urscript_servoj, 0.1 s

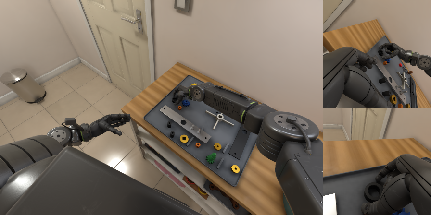R joints 72 -2 -105 49 93 -23 28, 576 161 18, -22 38 -90, 87 50 0, 30, tips 13 10 105, 13 68 105, 5 37 63, -8 34 56, -18 33 50. L joints -43 13 37 128 103 -59 30, 299 266 126, 29 -96 -3, -89 -29 36, 81, tips 13 10 103, 18 -89 104, 3 -90 105, -11 -90 102, -24 -88 86. Torso joints 779. Base. Camera 119 32 590, 54 24 -81, 41 -91 0
servoj([1.2502, -0.0434, -1.8355, 0.8592, 1.6261, -0.4078, 0.4850]) # right
rq_move(160) # right
set_thumb([0.013, 0.010, 0.105]) # right
set_index([0.013, 0.068, 0.105]) # right
set_middle([0.005, 0.037, 0.063]) # right
set_ring([-0.008, 0.034, 0.056]) # right
set_little([-0.018, 0.033, 0.050]) # right
servoj([-0.7566, 0.2194, 0.6386, 2.2345, 1.8033, -1.0295, 0.5232]) # left
rq_move(0) # left
set_thumb([0.013, 0.010, 0.103]) # left
set_index([0.018, -0.089, 0.104]) # left
set_middle([0.003, -0.090, 0.105]) # left
set_ring([-0.011, -0.090, 0.102]) # left
set_little([-0.024, -0.088, 0.086]) # left
set_torso([0.779])
set_base([0.000, 0.000, 0.0000])

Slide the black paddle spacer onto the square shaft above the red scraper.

servoj([1.2305, -0.0427, -1.8003, 0.8523, 1.5896, -0.4215, 0.4830]) # right
set_index([0.012, 0.068, 0.105]) # right
set_base([0.000, 0.000, 0.0001])
